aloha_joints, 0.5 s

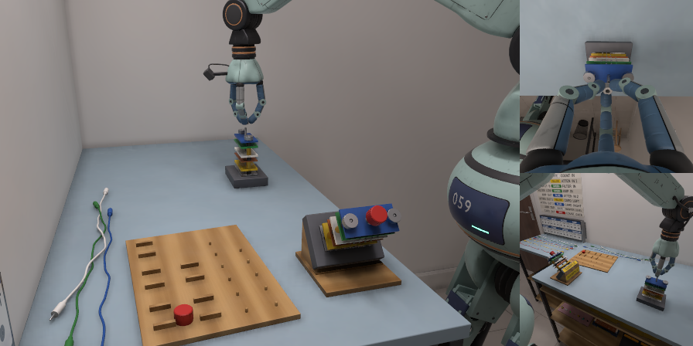R joints 47 50 67 3 61 72, 424 -463 170, -2 2 -100, -51 -86 -1, 9, tips 0 -11 147, 12 7 146, -12 6 147. Torso joints 320. Base. Camera 708 654 405, -26 -91 -32, -96 28 0
[0.827, 0.877, 1.177, 0.059, 1.068, 1.253, 0.06, 0.000, -0.011, 0.147, 0.012, 0.007, 0.146, -0.012, 0.006, 0.147, 0.320, 0.000, 0.000, 0.000]

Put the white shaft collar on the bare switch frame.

[0.821, 0.908, 1.188, 0.048, 1.019, 1.262, 0.00, 0.000, -0.007, 0.145, 0.008, 0.004, 0.144, -0.005, 0.004, 0.144, 0.320, 0.000, 0.000, 0.000]
